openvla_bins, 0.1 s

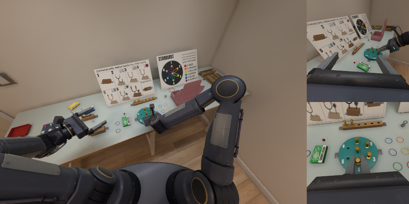R -32 101 728, -27 -5 96, 93 -28 25, 14. L -302 75 560, 59 -42 69, 77 55 -32, 110. Base. Camera 673, 0 -66 -75

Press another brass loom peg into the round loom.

128 128 128 128 128 128 0 128 128 128 128 128 128 255 128 128 128
